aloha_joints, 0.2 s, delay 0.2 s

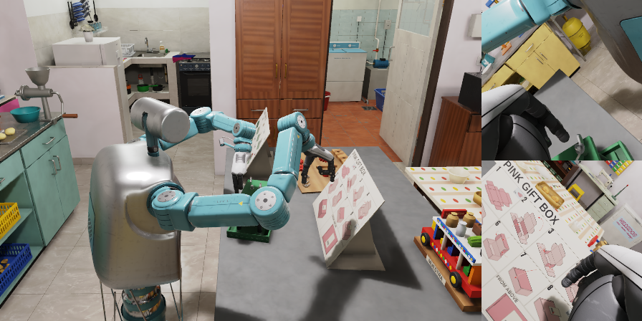R joints 114 47 -65 94 67 -105 55, 572 -294 284, -1 0 -100, 96 -29 -1, 55, tips 15 -1 125, 15 94 125, 6 44 74. L joints 117 13 -87 94 129 -66 -40, 380 -75 182, 0 0 -100, 48 88 0, 15, tips 5 -25 123, 16 -66 124, 6 -44 74. Torso joints 226. Base. Camera -128 -1208 854, 38 83 -41, 91 -42 -1
[2.038, 0.226, -1.518, 1.646, 2.245, -1.147, -0.700, 0.15, 0.005, -0.025, 0.123, 0.016, -0.066, 0.124, 0.006, -0.044, 0.074, 1.989, 0.821, -1.135, 1.640, 1.176, -1.838, 0.956, 0.57, 0.015, -0.001, 0.125, 0.015, 0.094, 0.125, 0.006, 0.044, 0.074, 0.226, 0.000, 0.000, 0.000]

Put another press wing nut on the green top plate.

[2.122, 0.533, -1.544, 1.834, 2.216, -1.113, -0.494, 0.16, 0.014, -0.025, 0.124, 0.015, -0.068, 0.125, 0.006, -0.044, 0.075, 1.993, 0.548, -1.250, 1.300, 0.998, -1.823, 1.121, 0.33, 0.015, 0.015, 0.125, 0.015, 0.074, 0.125, 0.006, 0.044, 0.074, 0.227, 0.000, 0.000, 0.000]
